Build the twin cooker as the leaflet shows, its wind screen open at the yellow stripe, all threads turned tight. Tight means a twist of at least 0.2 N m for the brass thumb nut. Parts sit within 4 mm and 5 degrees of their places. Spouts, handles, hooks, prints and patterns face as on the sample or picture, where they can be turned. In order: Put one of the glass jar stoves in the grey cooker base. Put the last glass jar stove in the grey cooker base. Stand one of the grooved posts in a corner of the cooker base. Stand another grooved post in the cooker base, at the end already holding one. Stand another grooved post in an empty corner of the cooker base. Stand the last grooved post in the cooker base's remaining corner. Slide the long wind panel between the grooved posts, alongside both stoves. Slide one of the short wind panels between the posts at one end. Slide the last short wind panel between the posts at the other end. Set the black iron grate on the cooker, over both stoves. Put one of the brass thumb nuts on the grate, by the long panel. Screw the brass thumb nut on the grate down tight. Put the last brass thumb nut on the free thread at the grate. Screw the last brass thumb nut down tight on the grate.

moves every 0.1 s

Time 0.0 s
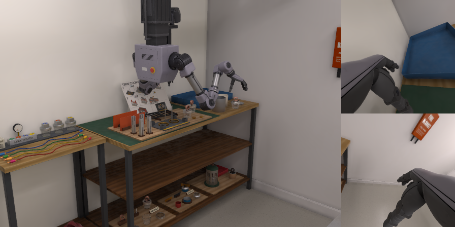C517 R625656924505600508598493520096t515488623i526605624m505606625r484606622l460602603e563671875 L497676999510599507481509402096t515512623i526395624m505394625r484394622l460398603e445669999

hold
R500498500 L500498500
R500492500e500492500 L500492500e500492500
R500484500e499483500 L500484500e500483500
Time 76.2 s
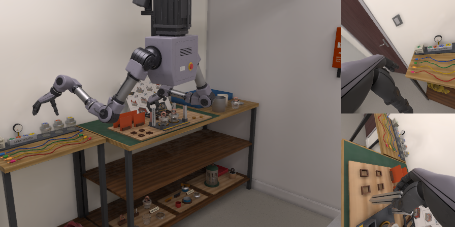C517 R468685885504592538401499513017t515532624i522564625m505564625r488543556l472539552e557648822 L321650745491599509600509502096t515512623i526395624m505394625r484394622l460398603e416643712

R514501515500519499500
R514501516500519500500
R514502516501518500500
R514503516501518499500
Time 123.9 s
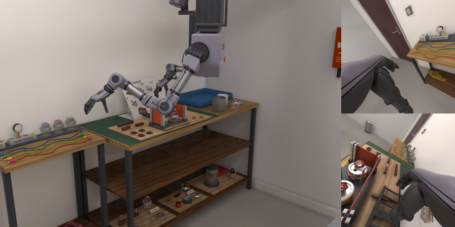C517 R480679976500600500414500449068t515505624i524588625m505588625r489540566l473538560e567622948 L394650755489599506594509533096t515512623i526395624m505394625r484394622l460398603e494643752

B485451527
B486457524
B488464520
B491472515
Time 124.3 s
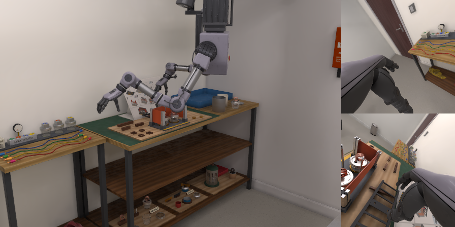C517 R479679987500600500418500443068t515505624i524588625m505588625r489540566l473538560e569622965 L409650760489599505591509540096t515512623i526395624m505394625r484394622l460398603e509643765

B494481510
B497490505
hold
hold
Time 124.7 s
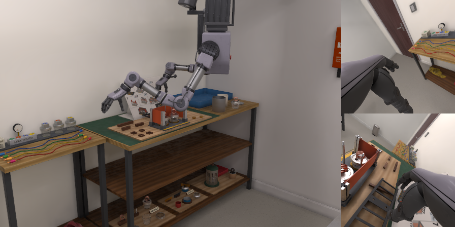C517 R479679990500600500419500442068t515505624i524588625m505588625r489540566l473538560e569622970 L413650762489599504591509541096t515512623i526395624m505394625r484394622l460398603e513643769

hold
hold
hold
hold
R500505500
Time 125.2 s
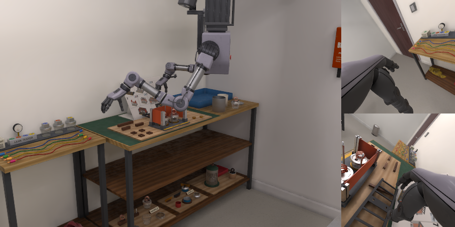C517 R479679990500600500419500442068t515505624i524588625m505588625r489540566l473538560e569622970 L413650761489599504591509541096t515512623i526395624m505394625r484394622l460398603e513643768

R500512500
R499522499
R499530500
R499536499
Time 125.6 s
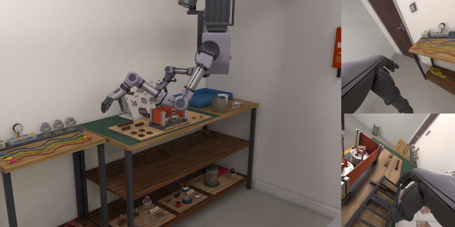C517 R479689990500600500419500442068t515505624i524588625m505588625r489540566l473538560e566626966 L413650761489599504591509541096t515512623i526395624m505394625r484394622l460398603e513643769

R499537499
R499538499
R499536500
R499537500
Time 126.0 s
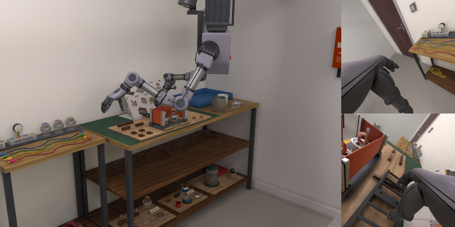C517 R478705989500600500419500442068t515505624i524588625m505588625r489540566l473538560e558632960 L413650761489599504591509541096t515512623i526395624m505394625r484394622l460398603e513643769

R499537500
R499532499
R499526500
R500518501
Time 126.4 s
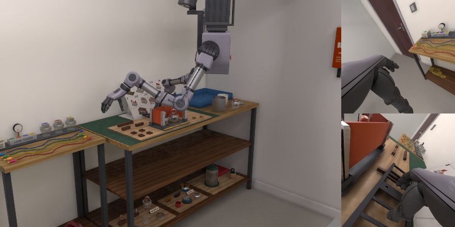C517 R478718989500600500419500442068t515505624i524588625m505588625r489540566l473538560e547633955 L413650761489599504591509541096t515512623i526395624m505394625r484394622l460398603e513643769

R500513500
R500507500500499500500
hold
hold
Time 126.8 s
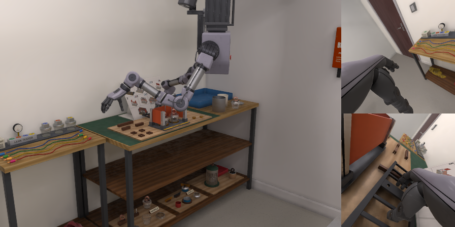C517 R478720989500600500419500441068t515505624i524588625m505588625r489540566l473538560e541631954 L413650761489599504591509541096t515512623i526395624m505394625r484394622l460398603e513643769

hold
R500502500t500503500i500497500m500498500
R500503500t500506500i499494500m500495500
Ri499494500
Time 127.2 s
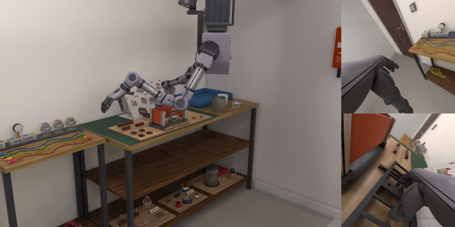C517 R478721989500600500419500441060t515509624i524584625m505585625r489540566l473538560e540631954 L413650761489599504591509541096t515512623i526395624m505394625r484394622l460398603e513643769

R500501500t500505500i499494500m500495500
Rt500505500i499494500m500495500
Rt500499500i500499500
Rt501506500i500498500m500499500
Rt501518498i499493500m500494499r500500498l500500498
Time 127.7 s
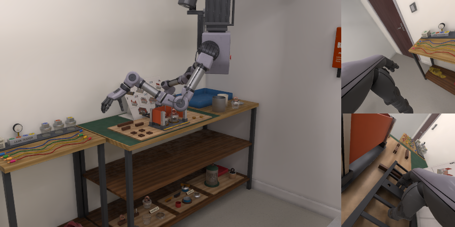C517 R478721989500600500419500441056t515510624i524581625m505581625r489540566l473538560e539630954 L413650761489599504591509541096t515512623i526395624m505394625r484394622l460398603e513643769

Rt502529495i499487499m500489498r500500497
R500499500t502530494i499486498m500487497r500500497l500500497
R500495500t503530494i499483498m500485497r500500497
R500489500r500500497l500500498
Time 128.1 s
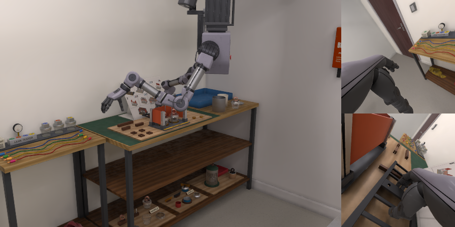C517 R478721989500600500419500441053t514513624i524581625m505581625r489540562l473538556e541631954 L413650761489599504591509541096t515512623i526395624m505394625r484394622l460398603e513643769

R499480501r500500497l500500498
R499470499r500500497l500500498
R502458493500499501500
R505451487500498500500r500501498l500501498
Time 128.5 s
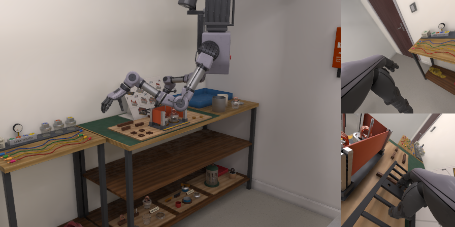C517 R479707987501600501420501440053t514512624i524581626m505581626r489540559l473538554e555634957 L413650761489599505591509541096t515512623i526395624m505394625r484394622l460398603e513643768

R506447482500497500500
R505445480499497501500
R507445478499496501500r500501499l500501498
R508445476499496501500
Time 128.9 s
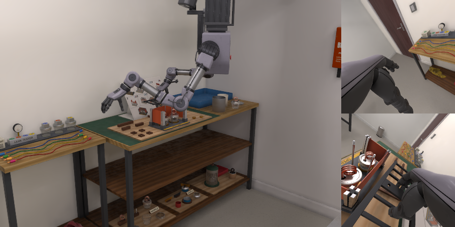C517 R483685978501600501423501437053t514512624i524581626m505581626r488541557l472539552e572627966 L413650761489599505591508541096t515512623i526395624m505394625r484394622l460398603e513643768

R510453470499496501500
R512463463499496501500r500501499l500501499
R515478454499496500500
R517493449499497500500
